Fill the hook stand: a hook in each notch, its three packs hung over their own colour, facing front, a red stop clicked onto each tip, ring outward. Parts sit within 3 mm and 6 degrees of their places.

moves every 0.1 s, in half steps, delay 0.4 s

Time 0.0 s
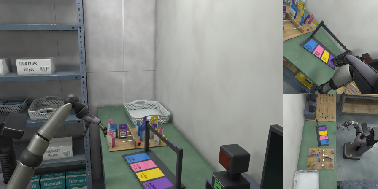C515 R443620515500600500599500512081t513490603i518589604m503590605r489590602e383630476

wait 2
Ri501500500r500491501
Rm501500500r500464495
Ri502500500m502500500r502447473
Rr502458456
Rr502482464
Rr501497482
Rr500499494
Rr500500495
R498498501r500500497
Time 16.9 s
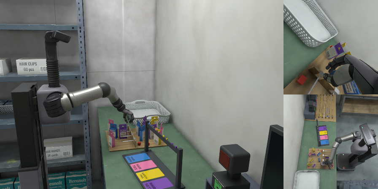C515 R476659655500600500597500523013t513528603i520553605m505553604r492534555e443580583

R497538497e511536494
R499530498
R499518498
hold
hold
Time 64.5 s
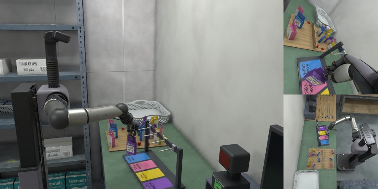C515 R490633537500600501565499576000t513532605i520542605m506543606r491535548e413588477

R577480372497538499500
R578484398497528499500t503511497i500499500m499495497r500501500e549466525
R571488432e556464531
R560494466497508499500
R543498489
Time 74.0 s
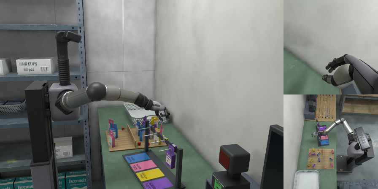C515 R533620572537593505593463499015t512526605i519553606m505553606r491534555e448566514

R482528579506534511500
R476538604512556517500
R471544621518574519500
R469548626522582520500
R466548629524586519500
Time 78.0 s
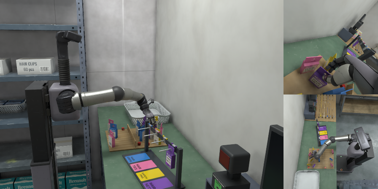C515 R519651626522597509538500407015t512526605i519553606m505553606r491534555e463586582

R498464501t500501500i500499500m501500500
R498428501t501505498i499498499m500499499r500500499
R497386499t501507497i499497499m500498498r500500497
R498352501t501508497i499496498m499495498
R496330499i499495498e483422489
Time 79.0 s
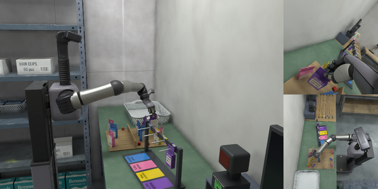C515 R520629626523597509538500407000t513533604i520544605m505544605r491534553e462575580

R493432333500450500500e474458292
R490446325500446500500e459484287
R489452323500444500500e443506295
R489456323500444500500e430528306
R491462322500444500500e422546324
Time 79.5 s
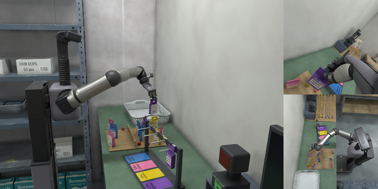C515 R519599608521597513554500416000t512533604i520543605m505544605r491534549e458557552

R491470322500444500500e418564343
R493480320498444501500e414576363
R493494320498444501500e417590383
R494506319497444499500e419590404
R494518319497442499500
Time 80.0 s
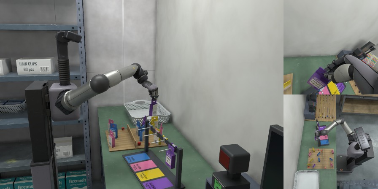C515 R518591576515597520580500439000t512533604i520544605m505544605r491535549e448559520

R494522319499442498500
R494526319500442500500
R494526319500444500500
R494540330497444499500
R494566347497444499500
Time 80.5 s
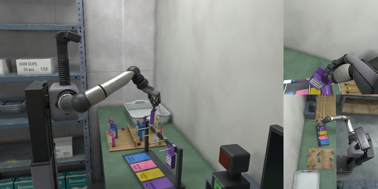C515 R517590540506597524597500474000t512533604i520543605m505544605r491535549e432576497

R496598382497448499500
R498628424499452498500
R501640461499462498500
R503632486499474498500
R508606499497486499500
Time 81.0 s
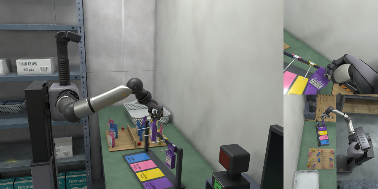C515 R515599502495597525599501517000t512533604i520543605m505544605r491535549e426584492

R513574506
R513546508
R512524509499498498500
R507510508
R504502505
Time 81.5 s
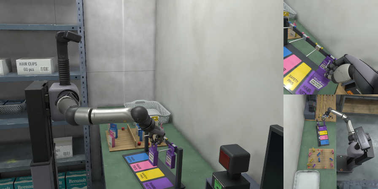C515 R516624495491597523593500538000t512533604i520543605m505544605r491535549e428588493

R501500504
hold
hold
hold
hold
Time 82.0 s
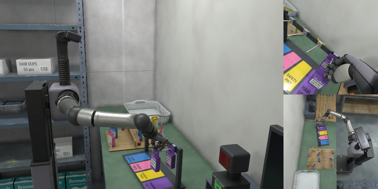C515 R518628495491597522592500539000t512533604i520543605m505544605r491535549e430588494

hold
R499498504
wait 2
R505496507503508497500
R510496509505514492500
R517496513
R524496515
R537496519
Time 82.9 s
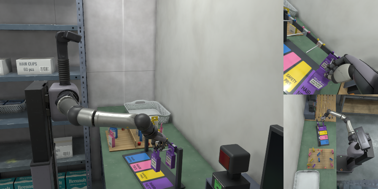C515 R518629496491597522592500539000t512533604i520543605m505544605r491535549e430588494

R546496522
R549498523
R546498522
R535500519
R524500513
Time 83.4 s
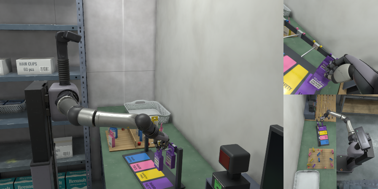C515 R523628498496597525594495533000t512533604i520543605m505544605r491535549e433587495

R512502509
hold
hold
hold
hold
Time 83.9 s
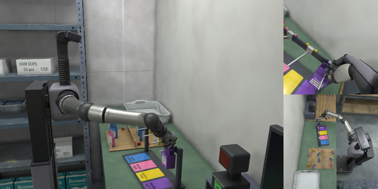C515 R531629501496597525594495533000t512533604i520543605m505544605r491535549e441585501

Rt500498500i500499500m500499500
Rt501499499i500499500m500500501
Rt501499500i500499500m500500499
Rt502498500
Rt501497500m500500499
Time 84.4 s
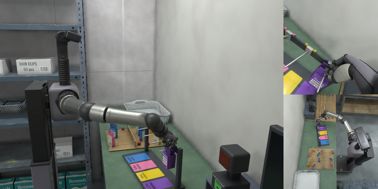C515 R532629502496597525594495533000t512533604i520544605m505544605r491535549e441585501

Rt501497500
Rt499496500i500501500m500500501
Ri500501500
Rt498499500
hold
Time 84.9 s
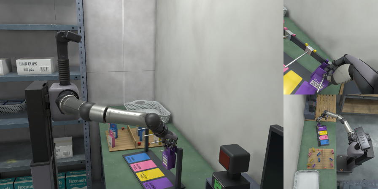C515 R532629502496597525594495533003t514529604i520543606m505544604r491535549e441585501

hold
hold
R497474503t501500500i500509500m500508500r500499505
R498454511
R499444543500502500500r500500505e485488493
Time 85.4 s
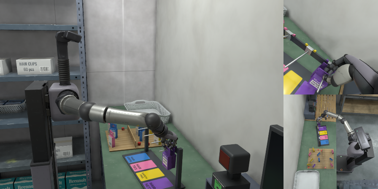C515 R532629502496597525594495533006t512526604i520544605m505544605r491535549e441585501

R500450583499506498500r500500503
R500462623496512499500
R502474652493516498500
R500482672491522499500
R501488680489524498500
R499492681489526500500e533456537
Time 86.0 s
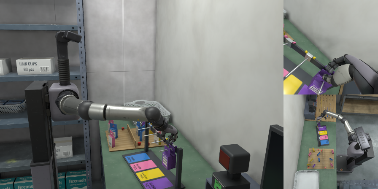C515 R532622507496597525595495532014t513526604i520552605m505552605r491534555e439583500

R501496680489526500500e545450554
R501504680491526499500e555448571
R501512680491526499500e566444593
R501522680489526500500e569446613
R500528678490528502500e571456632
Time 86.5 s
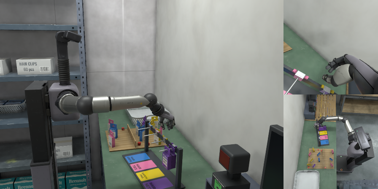C515 R533619539499598518598497519014t513526604i520553606m505552605r491534555e440577502

R502536676490528502500e568470648
R501542674490528502500e564488660
R501548674490526502500e555506669
R500552672490526502500e545526677
R499554668491524503500e531544680
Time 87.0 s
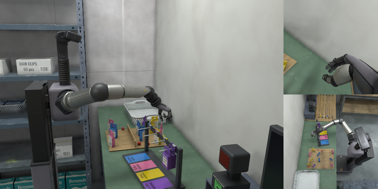C515 R534622577502599510600499499014t513526604i520553606m505552605r491534555e455565527

R498556660492522503500e518564674
R496558635494516502500
R496560606
R497554569
R496544537499502498500
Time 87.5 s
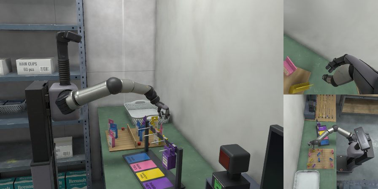C515 R535632611500600502598500481014t513526604i520553606m505552605r491534555e464570561

R497530516
R498520505
hold
R498504501
hold
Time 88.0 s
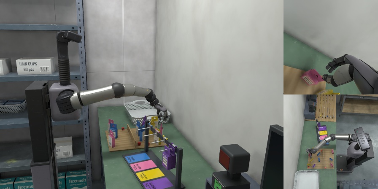C515 R535643628499600500597501475014t513526604i520553606m505552605r491534555e464580577

hold
hold
hold
hold
R497498499
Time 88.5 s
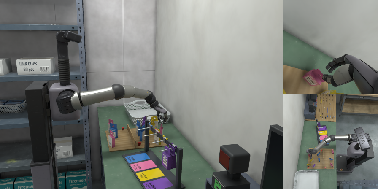C515 R535645628500600500597500475014t513526604i520553606m505552605r491534555e464582578

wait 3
R495514498
R492526496
R492532496
R496526499
R497516499
R498508501
hold
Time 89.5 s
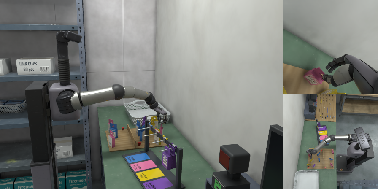C515 R534649628500600500597500475014t513526604i520553606m505552605r491534555e464582578

hold
hold
Rt500504500i500495500m500496500
Rt500505500i500494500m500495500
Ri500494500m500495500
Rt500504500i500494500m500495500
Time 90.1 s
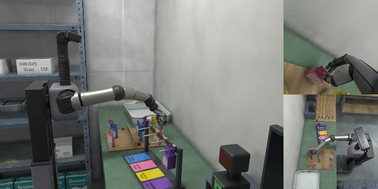C515 R534651628500600500597500475014t513526604i520553606m505552605r491534555e464584578

Rt500504500i500494500m500495500
Rt500504500m500495500
R498494501t500501499m500499499
R498476501t500506498i499496499m500498499r500500499
R496448499t501508497i499496498m500498498r500500497
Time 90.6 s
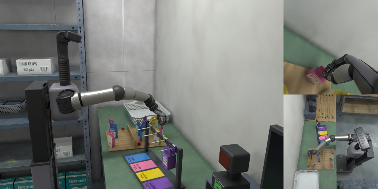C515 R534651628500600500597500475000t513532605i520545606m505545606r491534555e464584578

R492404495t501509497m500496498e498448475
R480370486500496500500
R462354471500492500500r500500498
R438362452500488500500r500500498
R409402431498486501500e472396380
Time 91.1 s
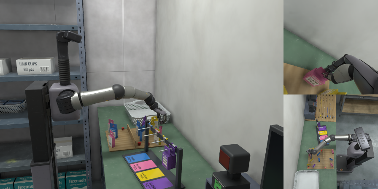C515 R534647628500600500597500475000t513532604i520542605m505544605r491534554e464582578

R388448413498484501500r500500498e468416363
R389490404498484501500
R409514405501486502500
R455530423501488502500r500501499
R501534442
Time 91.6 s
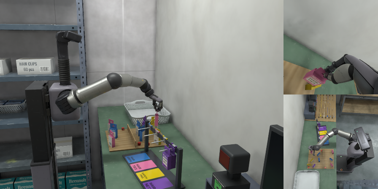C515 R522622618501600500598499482000t512532604i520541605m506544605r491534550e460560558

R527532463499494503500
R534524477
R523514487
R510506492
R502500495
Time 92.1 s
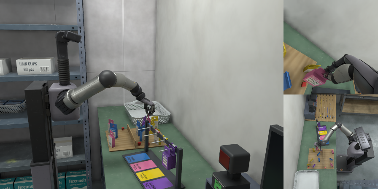C515 R514626603500600500599500490000t512532604i520541605m506544605r491535549e456557542

hold
hold
R498498501
hold
hold
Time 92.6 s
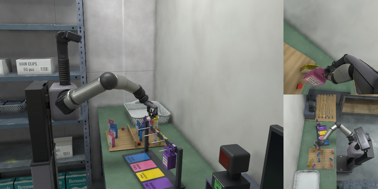C515 R517628601500600500600500491000t512532604i520541605m506544605r491535549e457558541

Rt503509498i500499500m499496498r500501499 B496500500
B484500500
B467500500
B454500500
Rt501508497i498496498 B448500500
B450500500
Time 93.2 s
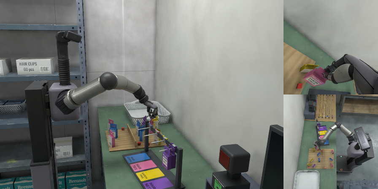C515 R516629600499600500600501491000t513533605i521543606m505544605r491536548e455558540

B458500500
B473500500
hold
hold
hold
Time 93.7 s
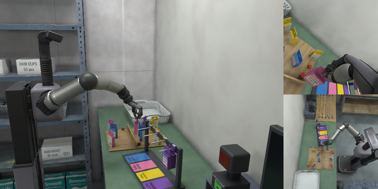C515 R491627595500600500600500491000t513533604i520544606m505544605r491536548e435558535

hold
hold
hold
hold
hold
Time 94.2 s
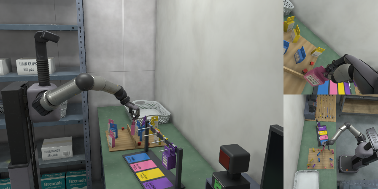C515 R489628594500600500600500491000t513533604i520544606m505544605r491536548e428558534

hold
hold
R493498479500498500500
R489498451500494500500
R486498403500482500500
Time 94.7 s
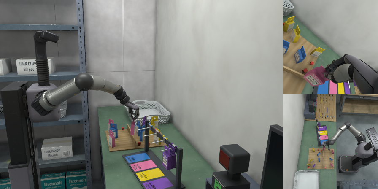C515 R488628594500600500600500491000t513533604i520544606m505544605r491536548e428558534

R482498362500468500500e444522356
R489500334500458500500e425544334
R500500322500452500500e414564338
R524500325500450500500e420574367
R545500337500452500500e441572407
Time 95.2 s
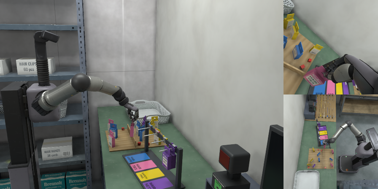C515 R487628585500600500600500496000t513533604i520544606m505544605r491536548e426558528

R560500359499460498500
R562502384499468498500
R555500423
R542498457
R529498485
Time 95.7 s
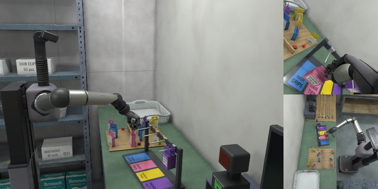C515 R491628548499600501595500530000t513533604i520544606m505544605r491536548e410571497

R519498500
R510498503
Rt500508497i499496499
hold
hold
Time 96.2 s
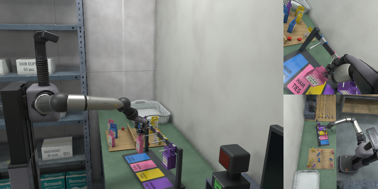C515 R500628538500600500592500538000t513533604i520544606m505544605r491536548e412574497

hold
hold
R499498503500498500500
R499498504
hold
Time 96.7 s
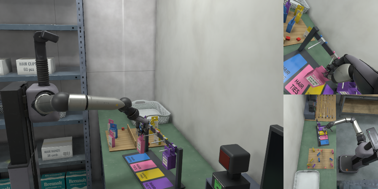C515 R501628538500600500592500538000t513533604i520544606m505544605r491536548e412574498

hold
hold
R504498501506500494500
R510500503513500489500
R517500505
R525498510508500493500
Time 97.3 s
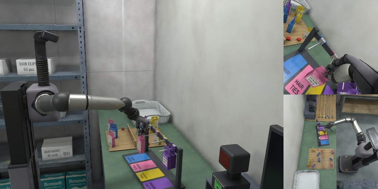C515 R501628538500600500592500539000t513533604i520544606m505544605r491536548e413574498

R536498517
R544498522
R547498525
R547496524
R534498518
